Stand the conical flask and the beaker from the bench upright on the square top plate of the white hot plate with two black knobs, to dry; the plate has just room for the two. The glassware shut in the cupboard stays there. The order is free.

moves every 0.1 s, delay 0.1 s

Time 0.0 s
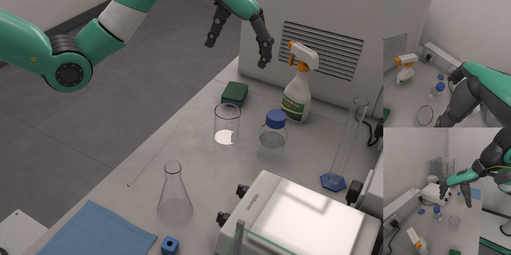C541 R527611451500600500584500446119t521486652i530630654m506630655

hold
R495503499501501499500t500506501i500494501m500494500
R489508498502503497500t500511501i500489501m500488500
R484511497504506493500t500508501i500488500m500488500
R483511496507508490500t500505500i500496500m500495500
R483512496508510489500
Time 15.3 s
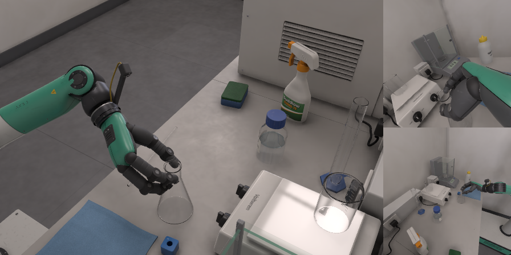C541 R489648389581558490488500401029t521531653i530581655m506581654

hold
hold
R500492500
R500483500
R503474499
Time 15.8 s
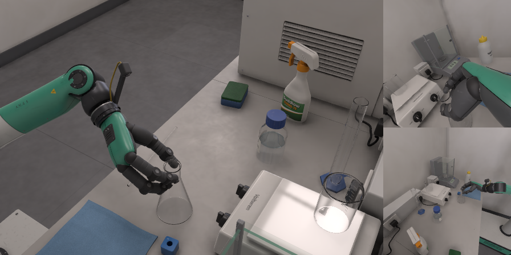C541 R489645389581558490488500401029t520531653i530580655m506581654

R506466497
R512460494
R518457491
R525459488500501500500
R530463484
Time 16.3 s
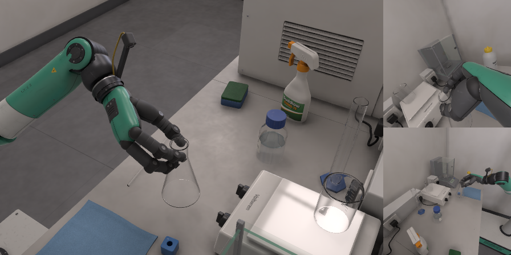C541 R496626386581558490488501401029t520531653i530580655m506581654

R535471482
R538476480499501499500t504519495m500494498
R541482479
R542489478
R542496477500501499500
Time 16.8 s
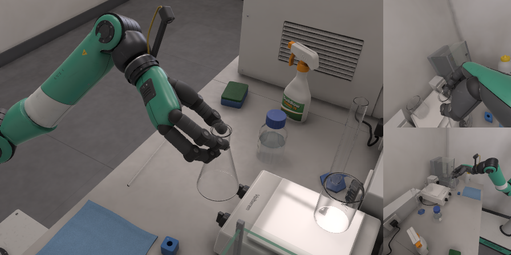C541 R517612375580558489486500401029t522531653i530580655m505580654

R540500478
R534504481
R528507485
R520507489
R513505493
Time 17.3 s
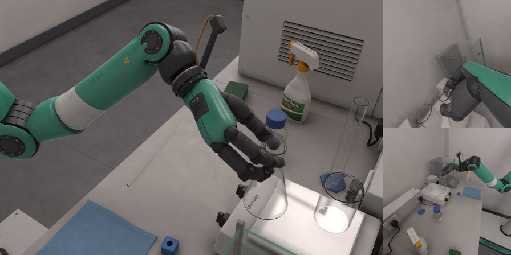C541 R537614364581558488485500401029t522531653i530580655m505580654

R506504497
R502501499
hold
hold
R505503497
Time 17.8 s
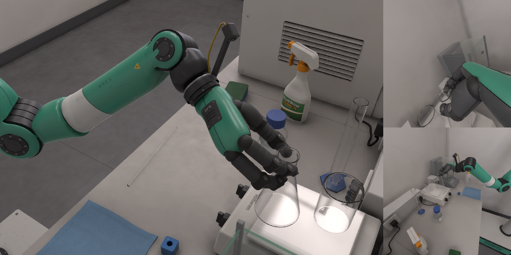C541 R539614363581558488486500401029t522531653i530580655m505580654

R510506494
R513509493
R512511493
R508512495
R504512497
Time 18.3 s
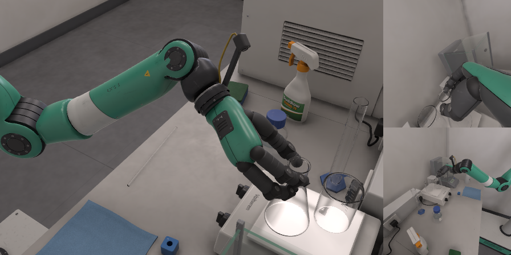C541 R544619360581558488485500401029t522531653i530580655m505580654

R502510499
R501507500
R500505500t502519495
R499504500
hold
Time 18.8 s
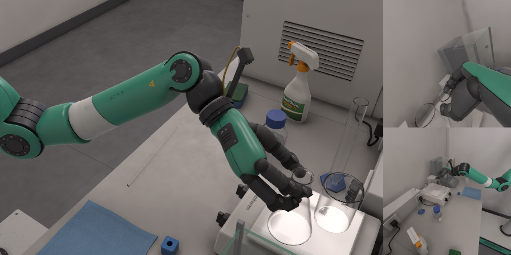C541 R545623359581557488486500401029t522531653i530580655m505580654

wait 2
R500502500t501509498i499493498m500498499
R500501500t500500501i500499500m500499500
Rt500499500i500501500m500501500
Rt500499500i500502500m500502500
Rt500499499i500502500m500503500
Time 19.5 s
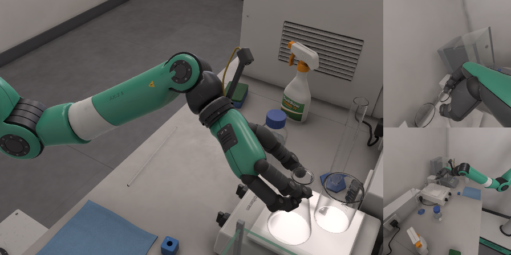C541 R545624359581558488486500401032t522529653i530582655m505581654

Rt500498500i500503500m500503500
Rt500492500i500510500m500510500
R499499500t500487500i500515499m500515500
R494496501t500484500i500518499m500518500
R488491502t500483500i500518500m500518500
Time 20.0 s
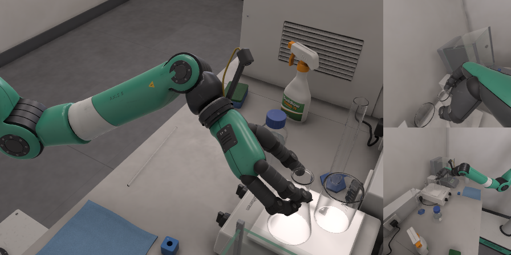C541 R544623359581558488486500401061t522516653i530598654m505597654

R480485503t500482500i500517500m501518500
R475479504t500484500i499517500m501518500
R470475505
R467472505m500506500
R467472505
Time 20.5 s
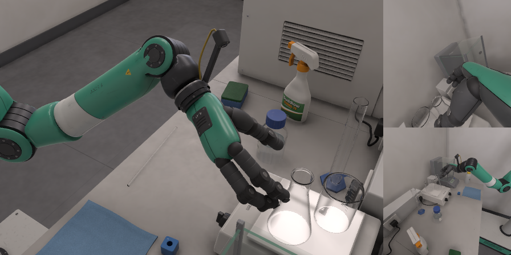C541 R531613361581557488486500401105t522495653i530620654m506620654

R470473505
R475477504
R480481503
R486486502
R490490501
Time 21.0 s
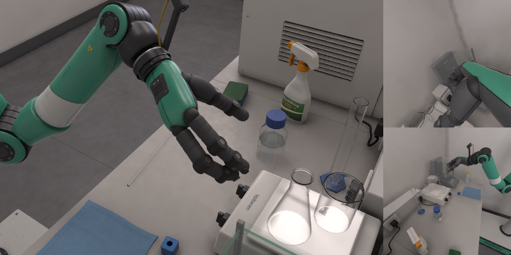C541 R516600364581558488486500401106t522495653i529621654m506621654

R495495500
R499498500
hold
hold
hold
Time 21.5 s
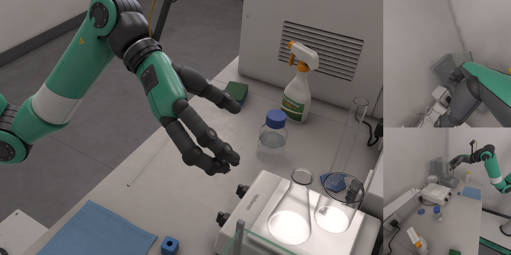C541 R515598364581558488486500401106t522495653i529621654m506621654

hold
hold
hold
hold
hold
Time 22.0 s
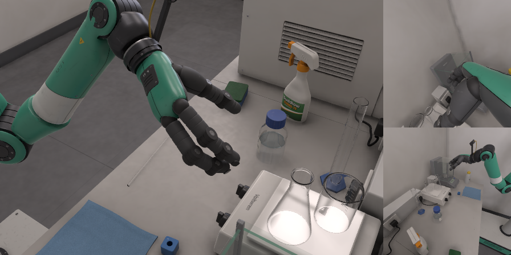C541 R515598364581558488485500401106t522495653i529621654m506621654

hold
hold
hold
hold
hold
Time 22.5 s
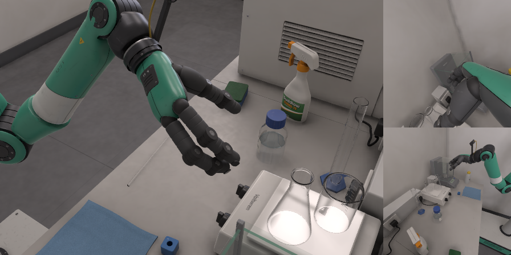C541 R515598364581558488485500401106t522495653i529621654m506621654

done
